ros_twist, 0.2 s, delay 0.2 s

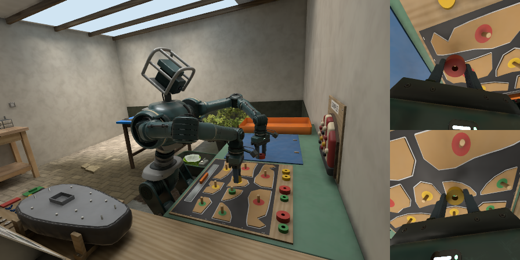R 415 -95 97, 0 0 -100, 3 -100 0, 39. L 478 201 93, 0 0 -100, -49 -87 0, 46. Base. Camera 637 -907 559, -44 86 -25, 90 43 -10

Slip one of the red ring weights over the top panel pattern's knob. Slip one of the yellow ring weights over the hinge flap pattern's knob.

right_twist: {linear: {x: -0.206, y: 0.049, z: -0.031}, angular: {x: 0.00, y: 0.00, z: 0.84}}
right_gripper: {position: 0.027}
left_twist: {linear: {x: -0.141, y: -0.047, z: -0.026}, angular: {x: 0.00, y: 0.00, z: 0.00}}
left_gripper: {position: 0.035}
cmd_vel: {linear: {x: 0.000, y: 0.000}, angular: {z: 0.00}}
